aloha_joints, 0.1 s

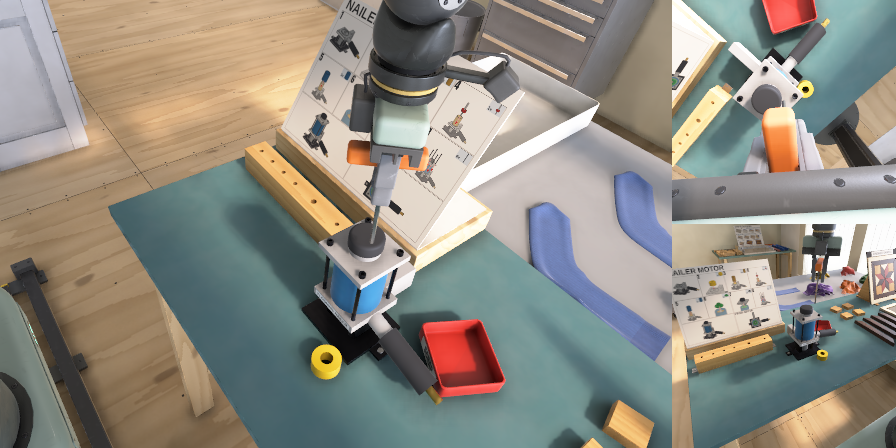R joints 9 16 -1 100 0 64 33, 516 -77 1132, 0 0 -100, -67 -74 0, 19. Torso joints 574. Camera 200 -342 1474, 49 51 -71, 78 -62 9
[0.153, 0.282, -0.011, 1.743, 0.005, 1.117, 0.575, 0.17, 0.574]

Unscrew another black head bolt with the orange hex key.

[0.101, 0.268, -0.092, 1.762, 0.029, 1.113, 1.027, 0.00, 0.574]
